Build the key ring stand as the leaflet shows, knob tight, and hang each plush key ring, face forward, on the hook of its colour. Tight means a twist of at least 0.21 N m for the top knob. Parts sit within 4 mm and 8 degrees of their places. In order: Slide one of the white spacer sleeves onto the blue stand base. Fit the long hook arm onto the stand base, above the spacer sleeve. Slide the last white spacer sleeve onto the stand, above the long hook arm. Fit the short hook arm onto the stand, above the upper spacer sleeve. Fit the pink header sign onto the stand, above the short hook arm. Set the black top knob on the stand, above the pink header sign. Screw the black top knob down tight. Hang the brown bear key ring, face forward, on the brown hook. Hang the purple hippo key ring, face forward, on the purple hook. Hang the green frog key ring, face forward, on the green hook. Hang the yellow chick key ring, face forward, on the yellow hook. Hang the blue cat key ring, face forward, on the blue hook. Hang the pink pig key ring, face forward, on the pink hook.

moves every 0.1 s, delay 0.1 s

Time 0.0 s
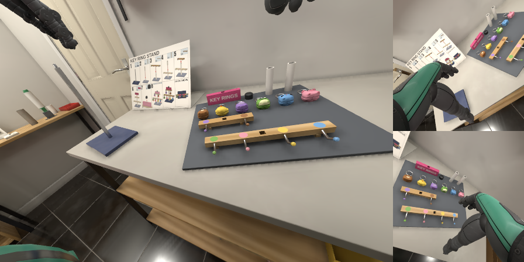C533 R522496295500600500548500588096t515488623i521606624m504606625r487607622l472604602e574482226 L434483314500600501450501413096t515512623i521394624m504394625r487393622l472396602e384495248 E533511

hold
R500497499 L500497499
R499491498e499494499 L499492498e497497505
R498484497501500500500e498487498 L498485497501500500500e493492507
R498478497e498480495 L498479496e492484505
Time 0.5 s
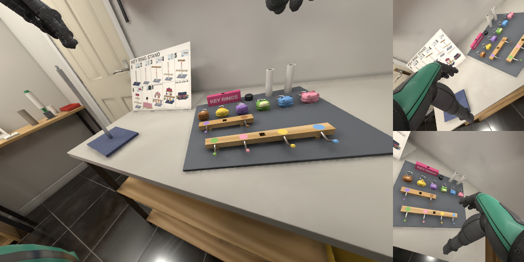C532 R523496295500600501549500587096t515488623i521606624m504606625r487607622l472604602e574483227 L435483316500600501450501413096t515512623i521394624m504394625r487393622l472396602e384497251 E533511

R498476497501500499500e496477495 L499476496e494478503
R500473498e494475495 L500473499500500499500e496474501
R500475500e495476494 L500474501e496474500
R500478501e496477494 L500478500e495476499
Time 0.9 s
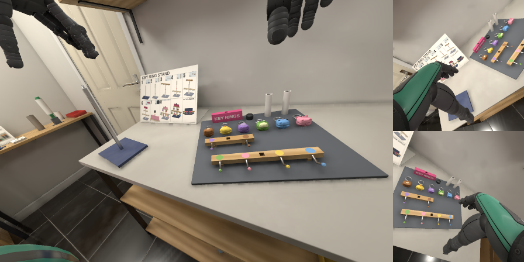C529 R527499301501600501550498587096t515488623i521606624m504606625r487607622l472604602e575487230 L439487322501600502449502414096t515512623i521394624m504394625r487393622l472396602e386501260 E533511

R500480500e497477494 L500480500e495477498
R500479499e497478494 L500480500e496476498
R501480500e497478494 L500481500e496477498
R501481501e497479494 L500480500e496477498
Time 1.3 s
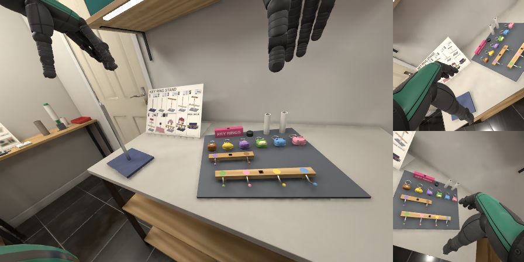C526 R530502306501600501551498586096t515488623i521606624m504606625r487607622l472604602e577492233 L443491328501600501448502415096t515512623i521394624m504394625r487393622l472396602e388504266 E533511

R500482500e497479495 L501481500e496477497
R500481500e497479495 L501481500e496476497
R501479500e496478495 L500480501e497475498
R501480501e496478495 L500479501e497475498
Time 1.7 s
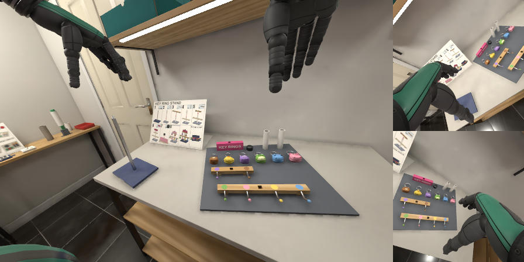C523 R534507311501600501551498586096t515488623i521606624m504606625r487607622l472604602e579495235 L447495334501600501448502415096t515512623i521394624m504394625r487393622l472396602e390507271 E533511

R500481501e496478495 L501480501e497476498
R501480501e496479495 L501480501500500501500e498475498
R501481501499500501500e496480496 L501481501e498476498
R501482501e496480496 L501482501e498477499
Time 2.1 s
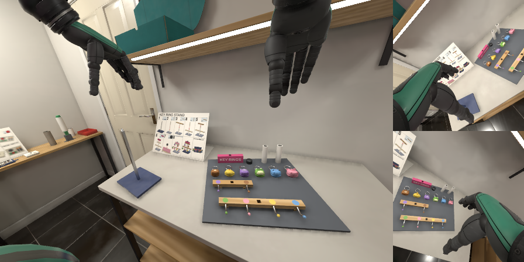C520 R539511317500600501552499585096t515488623i521606624m504606625r487607622l472604602e580497238 L451498341500600501447501415096t515512623i521394624m504394625r487393622l472396602e393506276 E533511

R501485501e498481497 L501484501e497480500
R501490501e500485497 L501489502e496484501
R501496501 L501495502e498492502
R501500501 L501500501499500500500e500499502
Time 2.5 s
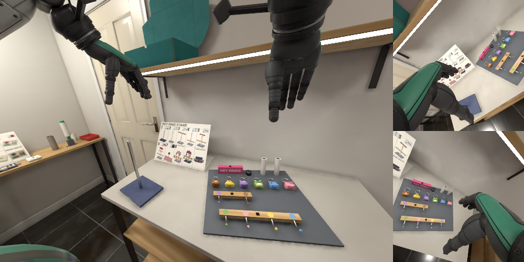C519 R542516322500600501552500585096t515488623i521606624m504606625r487607622l472604602e582500241 L454503345501600501447501415096t515512623i521394624m504394625r487393622l472396602e394509281 E533511

hold
hold
R500497499500500500500
R499498499
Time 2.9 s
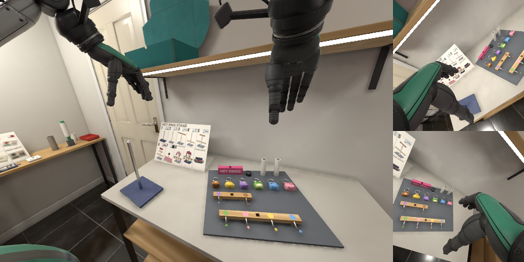C519 R542516321500600500552500585096t515488623i521606624m504606625r487607622l472604602e582500240 L454503345501600500447500415096t515512623i521394624m504394625r487393622l472396602e394509280 E533511

B501501503
B503503509
B505506519
B508510529
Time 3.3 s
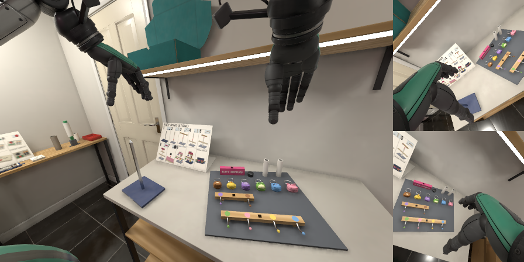C519 R542516322500600500552500585096t515488623i521606624m504606625r487607622l472604602e581500241 L454503345500600500447501415096t515512623i521394624m504394625r487393622l472396602e394509281 E533511

R498499501 B511513538
B514516546
B516518554
B517520561
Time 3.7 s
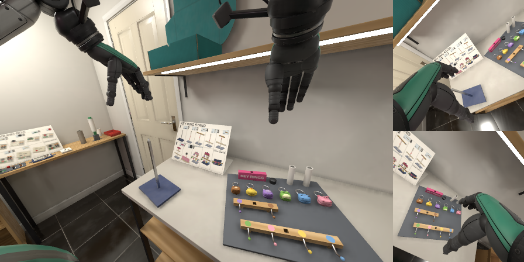C519 R542515322500600500552500585096t515488623i521606624m504606625r487607622l472604602e582500241 L454503345500600500447501415096t515512623i521394624m504394625r487393622l472396602e394509281 E533511

B519523567
B520525572
B521526576
B522527579
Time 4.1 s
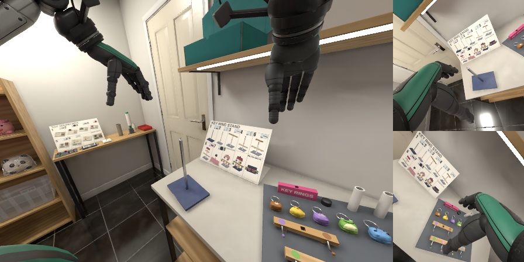C519 R542515321500600500552500585096t515488623i521606624m504606625r487607622l472604602e582500240 L454503345501600500447501415096t515512623i521394624m504394625r487393622l472396602e394509280 E533511

B523528581
B523528581
B522528580
B522527578
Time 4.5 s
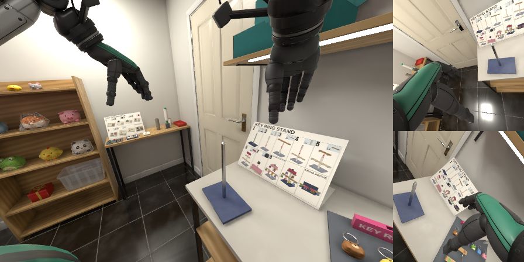C519 R542515321500600500552500585096t515488623i521606624m504606625r487607622l472604602e583500236 L454503345501600500447501415096t515512623i521394624m504394625r487393622l472396602e396509281 E533511

B521526576
B520525572
B519523567
B517520560
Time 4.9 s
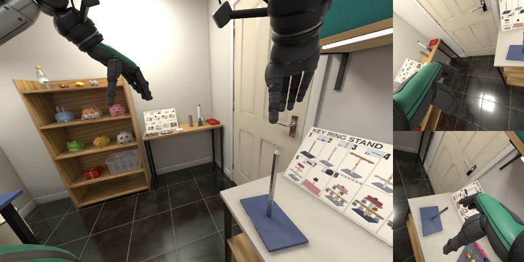C519 R542515321500600500552500585096t515488623i521606624m504606625r487607622l472604602e583500236 L454503345501600500447501415096t515512623i521394624m504394625r487393622l472396602e396509281 E533511

B515518553
B513515545
B511512537
B508509528
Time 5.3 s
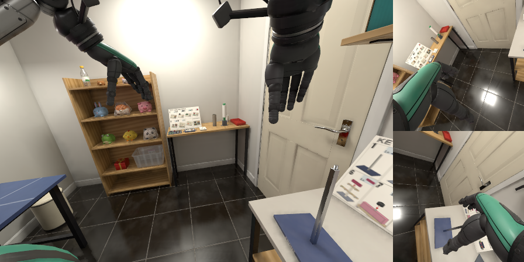C519 R542515321500600500552500585096t515488623i521606624m504606625r487607622l472604602e582500240 L454503345501600500447501415096t515512623i521394624m504394625r487393622l472396602e394509280 E533511

B506506519
B503503509
hold
hold
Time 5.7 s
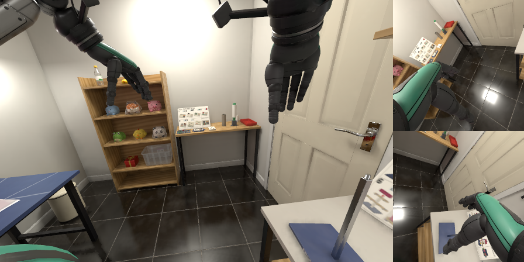C519 R542515321500600500552500585096t515488623i521606624m504606625r487607622l472604602e582500240 L454503345501600500447501415096t515512623i521394624m504394625r487393622l472396602e394509280 E533511

hold
hold
hold
E496501
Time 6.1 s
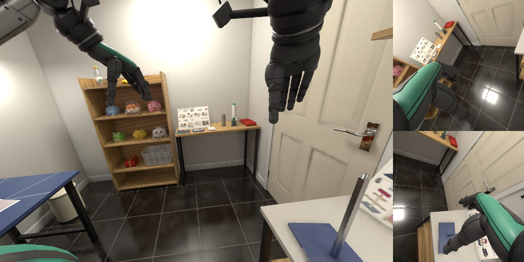C519 R542515321500600500552500585096t515488623i521606624m504606625r487607622l472604602e582500240 L454503345501600500447501415096t515512623i521394624m504394625r487393622l472396602e394509281 E533511

E479508
E449520
E415533
E385545
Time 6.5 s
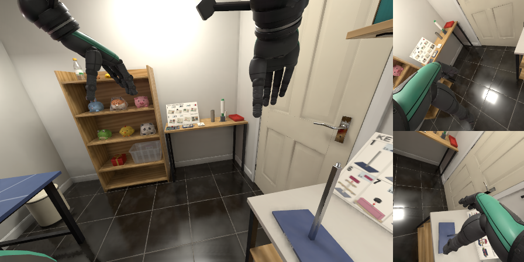C523 R525513327500600500537500593096t515488623i521606624m504606625r487607622l472604602e578498254 L435501336500600500462501407096t515512623i521394624m504394625r487393622l472396602e386507262 E523515

E366552
E360554
E368551
E390543
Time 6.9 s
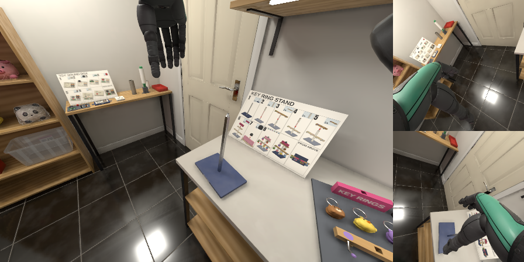C537 R466508325500600500480500598096t515488623i521606624m504606625r487607622l472604602e551493293 L386496283500600501518501402096t515512623i521394624m504394625r487393622l472396602e385502195 E489528

E423530
hold
hold
hold
